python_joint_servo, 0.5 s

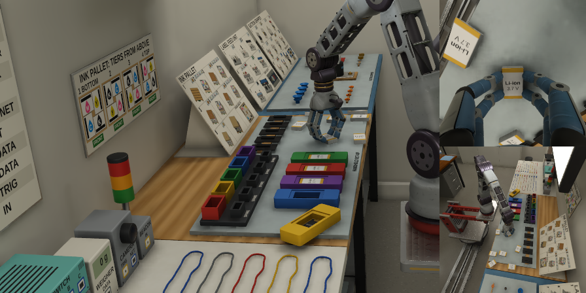R joints 47 18 113 0 49 -88, 645 -348 832, -1 0 -100, 76 66 0, 32, tips 18 -23 146, 18 24 146, -18 24 147, -18 -24 146. Torso joints 229. Base. Camera 406 1586 1506, 28 -90 -33, -96 -26 -11
arm.servo_j([0.817, 0.312, 1.981, -0.003, 0.853, -1.530])
arm.gripper.move(0.032)
arm.move_thumb(0.018, -0.023, 0.146)
arm.move_index(0.018, 0.024, 0.146)
arm.move_middle(-0.018, 0.024, 0.147)
arm.move_ring(-0.018, -0.024, 0.146)
torso.move(0.229)
base.move(0.000, 0.000, 0.000)

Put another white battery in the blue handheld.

arm.servo_j([0.777, 0.224, 1.993, -0.002, 0.928, -1.282])
arm.gripper.move(0.017)
arm.move_thumb(0.018, -0.014, 0.144)
arm.move_index(0.018, 0.011, 0.142)
arm.move_middle(-0.018, 0.010, 0.142)
arm.move_ring(-0.018, -0.011, 0.142)
